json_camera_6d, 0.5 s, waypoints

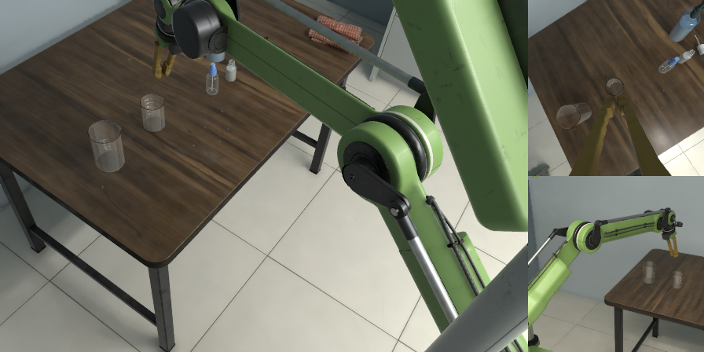R -254 -262 1233, -31 35 88, 81 -38 44, 6. Camera 1043, 10 -63 -77
{"arm": {"position": [-0.254, -0.262, 1.233], "rotation": [-0.490, -0.855, 0.170, 0.815, -0.380, 0.437], "gripper": 0.006}}

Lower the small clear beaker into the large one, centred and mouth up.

{"arm": {"position": [-0.297, -0.235, 1.337], "rotation": [-0.524, -0.843, 0.122, 0.784, -0.421, 0.456], "gripper": 0.008}}
